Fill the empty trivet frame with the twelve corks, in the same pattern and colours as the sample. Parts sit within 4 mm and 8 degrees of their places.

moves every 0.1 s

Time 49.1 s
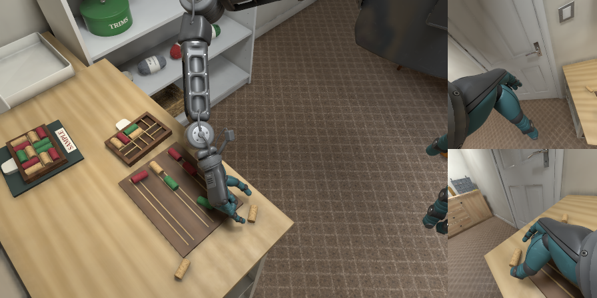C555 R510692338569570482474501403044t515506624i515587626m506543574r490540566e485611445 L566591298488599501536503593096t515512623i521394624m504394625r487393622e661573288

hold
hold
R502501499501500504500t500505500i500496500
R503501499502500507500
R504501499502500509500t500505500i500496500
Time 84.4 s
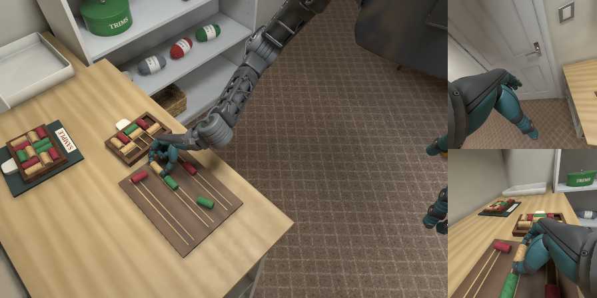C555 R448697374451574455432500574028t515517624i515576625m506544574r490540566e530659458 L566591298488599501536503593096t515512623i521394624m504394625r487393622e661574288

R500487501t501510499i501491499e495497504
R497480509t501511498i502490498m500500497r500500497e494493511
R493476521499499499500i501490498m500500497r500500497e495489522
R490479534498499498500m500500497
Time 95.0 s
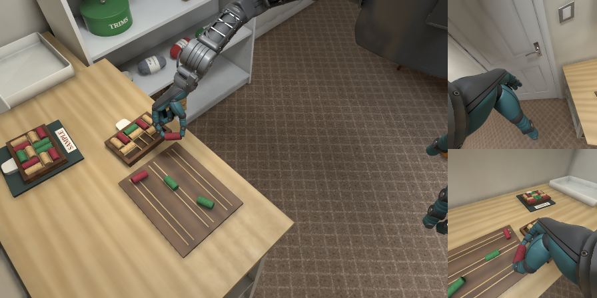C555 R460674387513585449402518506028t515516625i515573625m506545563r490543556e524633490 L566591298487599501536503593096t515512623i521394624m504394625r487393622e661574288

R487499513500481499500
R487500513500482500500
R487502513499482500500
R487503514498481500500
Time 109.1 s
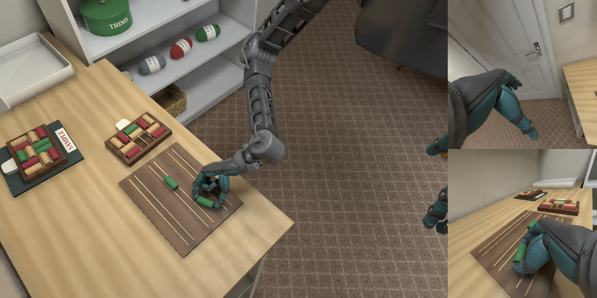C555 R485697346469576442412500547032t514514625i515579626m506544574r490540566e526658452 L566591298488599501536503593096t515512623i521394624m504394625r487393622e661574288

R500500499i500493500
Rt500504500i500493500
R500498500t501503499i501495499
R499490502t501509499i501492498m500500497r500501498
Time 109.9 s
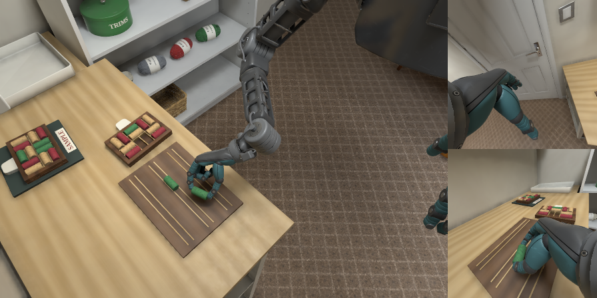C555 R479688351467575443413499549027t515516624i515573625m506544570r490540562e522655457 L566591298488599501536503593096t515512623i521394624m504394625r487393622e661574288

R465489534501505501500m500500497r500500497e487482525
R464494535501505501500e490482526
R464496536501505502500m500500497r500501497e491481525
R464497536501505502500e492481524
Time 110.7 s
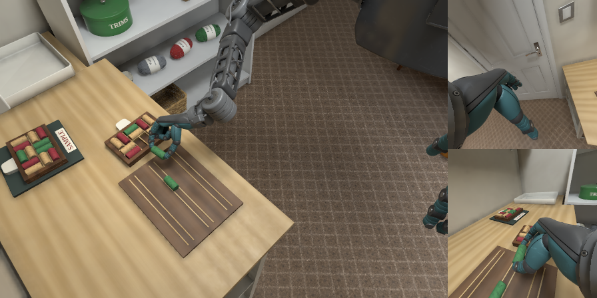C555 R451684380456574450420494560027t515516624i515573625m506544564r490542557e516639476 L566591298487599501536503593096t515512623i521394624m504394625r487393622e661574288

R464504535501506502500e499488513
R467507533501506502500e500492509
R472510528501505502500e500495505
R482514518501503501500
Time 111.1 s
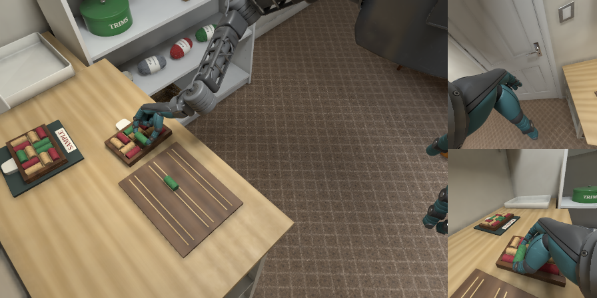C555 R435687396450574455426491567028t514516625i515573625m506545563r490542556e515636481 L566591298487599501536503593096t515512623i521394624m504394625r487393622e661574288

R492514509
R498509502500501500500
hold
hold
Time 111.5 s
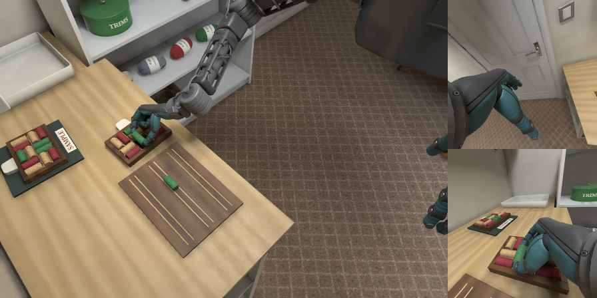C555 R432691398449574456427490568028t514516625i515573625m506545563r490542556e516637480 L566591298488599501536503593096t515512623i521394624m504394625r487393622e661574288

hold
R500504499
R500507498500499499500
R500508499
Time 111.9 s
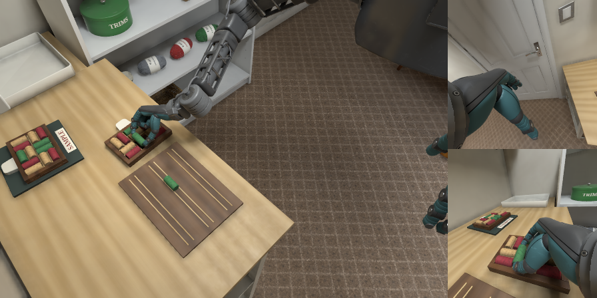C555 R432692398449574456427491568028t514516625i515573625m506545563r490542556e516637479 L566591298488599501536503593096t515512623i521394624m504394625r487393622e661574288

R500506500
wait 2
R500500500
hold
Rt500508499i501492499r500501499
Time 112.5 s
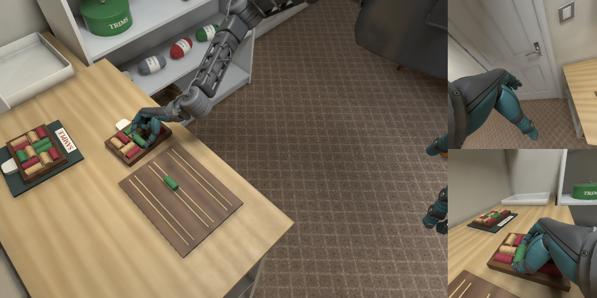C555 R432694398450574455427491568028t514516625i515573625m506545563r490542556e516638479 L566591298488599501536503593096t515512623i521394624m504394625r487393622e661574288

Rt500503500i500497500r500501500
Rt500499500i500501500r500499500
R500499500t500497500i500503500r500499501
Rt500495500i500505500
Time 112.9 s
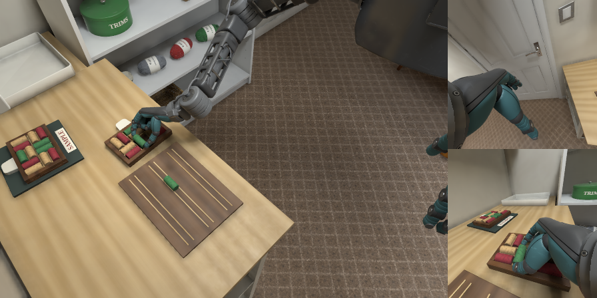C555 R432694398450574455427491568031t514514625i515576625m506545563r490542556e516638479 L566591298488599501536503593096t515512623i521394624m504394625r487393622e661574288

Rt500489500i500514500m500499505r500499504
Rt500492500i500511500m500498507r500499505
Rt501496500m500499507r500499506
R500499500m500500506r500499505
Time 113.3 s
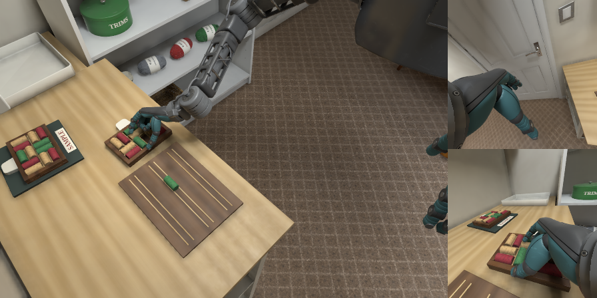C555 R432694398450574455427491568045t515506625i515587625m506543570r490541562e516638479 L566591298488599501536503593096t515512623i521394624m504394625r487393622e661574288

R501490499r500499504
R505482496499500500500m500500503e496493504
R516479485499501499500e497498499
R528482475498502498500e500508491
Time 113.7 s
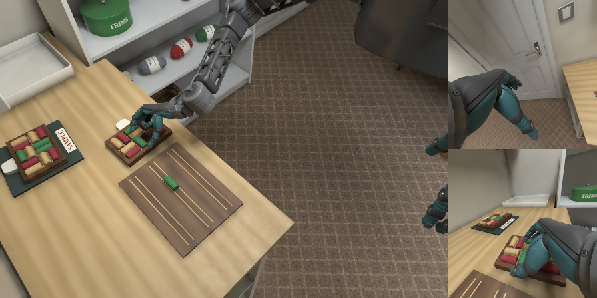C555 R437687394450574455427492568045t515506625i515587625m506543574r490540565e515637480 L566591298487599501536503593096t515512623i521394624m504394625r487393622e661574288

R537489466498502498500e503516484
R539495464498502498500e505521478
R539499463498502498500e507524474
R539503463498502497500e509525471
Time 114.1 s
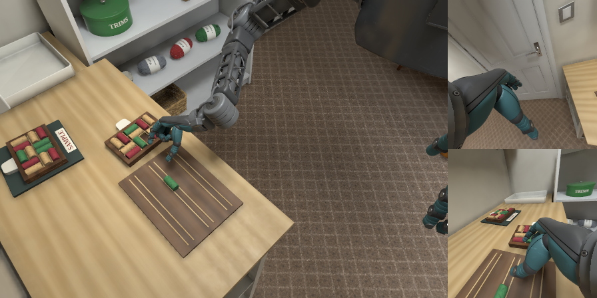C555 R453685378451574454429497571045t515506625i515587625m506543574r490540565e517645471 L566591298488599501536503593096t515512623i521394624m504394625r487393622e661574288

R536507463498502497500e511525469
R530509466497502498500e511522469
R517512474498502499500e508515475
R505513484499501499500
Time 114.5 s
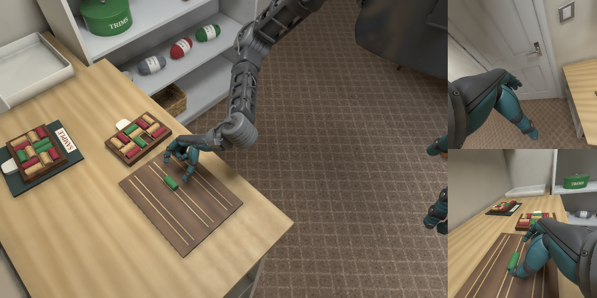C555 R463689366451574454432501573045t515506625i515587625m506543574r490540565e521654459 L566590298488599501536503593096t515512623i521394624m504394625r487393622e661574288

R499509493
R499504498
hold
hold
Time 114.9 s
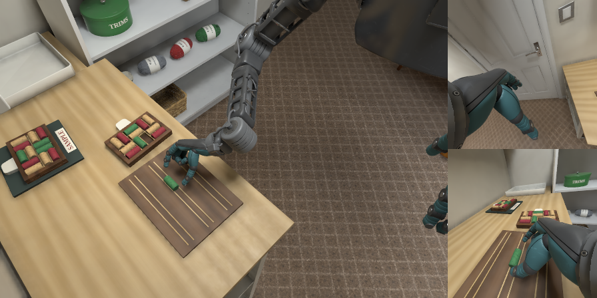C555 R463691364452574454432501573045t515506625i515587625m506543574r490540565e522655456 L566591298488599501536503593096t515512623i521394624m504394625r487393622e661574288

R498504497t500503500i501495500
R495509495
R494512493501501500500t500503500i500495500
R494512493t500503500i500495500
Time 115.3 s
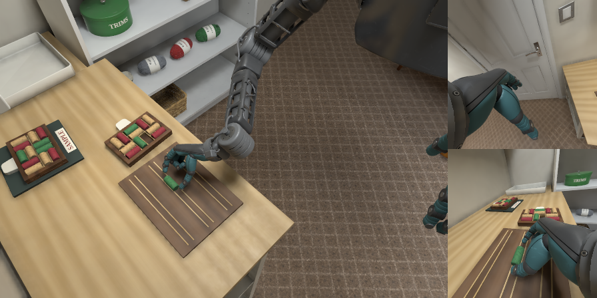C555 R461695362451575455432500573039t515509625i515582625m506543574r490540565e522656454 L566591298488599501536503593096t515512623i521394624m504394625r487393622e661574288

R496509495t500503500i500495500
R498506497t500503500i500495500
Rt500503500i500495500
R499500499t500504500i500495500
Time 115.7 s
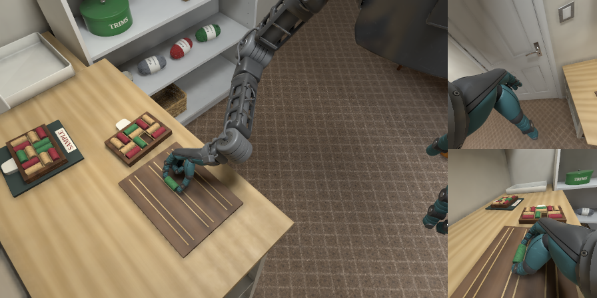C555 R460697361451575455432500574032t515512625i515575625m506543574r490540565e522656452 L566591298488599501536503593096t515512623i521394624m504394625r487393622e661574288

Rt500504500i500495500
Rt500504500i500495500
Rt500501500i500498500
R500498500t500506499i500495499m500500499r500500499
R499489502t501510499i501491498m500500497r500500497
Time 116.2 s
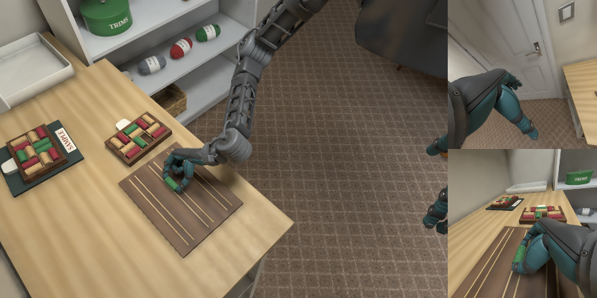C555 R460697361451575455432501574029t515514625i515573626m507543574r490540565e522656451 L566591298488599501536503593096t515512623i521394624m504394625r487393622e661574288

R497480506i501491498
R489476519501499501500t500511499i501489498m500500497r500500497e489488520
R481477533502498502500m500500497r500500497e486480533
R474483544502498502500m500500497e488475541
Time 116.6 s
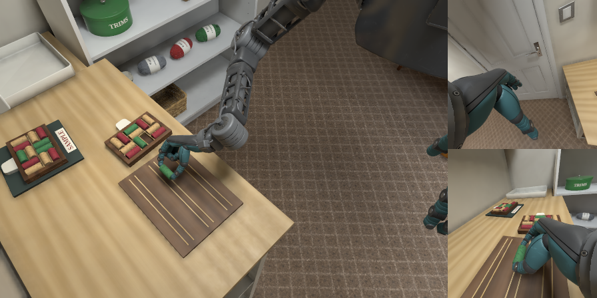C555 R456687369451575455431499573028t515515625i515572625m507543570r490540561e519652460 L566591298488599501536503593096t515512623i521394624m504394625r487393622e661574288

R473490547502498502500m500500497r500501497e492473543
R472496548502498502500e494471542
R472499548502498502500t501512498m500500497r500501497e497471539
R473505547502498503500e501473534
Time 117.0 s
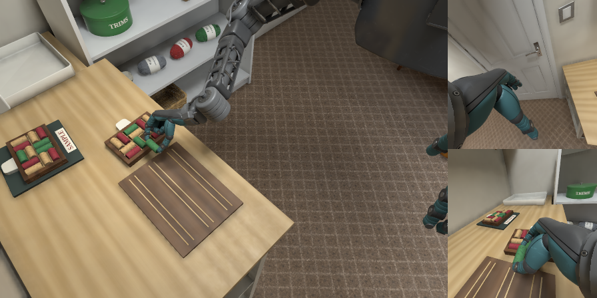C555 R444685389450574455429495570027t515515625i515572625m507543567r490541558e516640477 L566591298487599501536503593096t515512623i521394624m504394625r487393622e661574288

R476510542503498503500m500500497r500501498
R484515528
R492516514501499501500
R498512504t501511499m500501499r500501499
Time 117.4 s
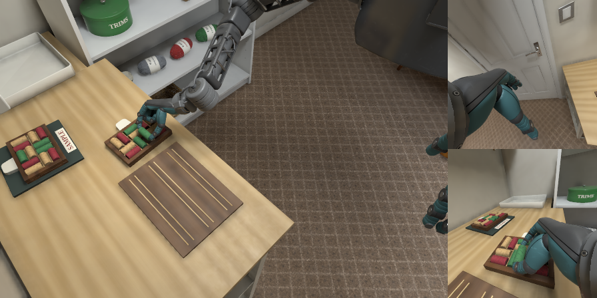C555 R437690401449574456427491568027t515515624i515572625m507543564r490542556e518635484 L566591298487599501536503593096t515512623i521394624m504394625r487393622e661574288

hold
hold
R500500500
hold
R499502501
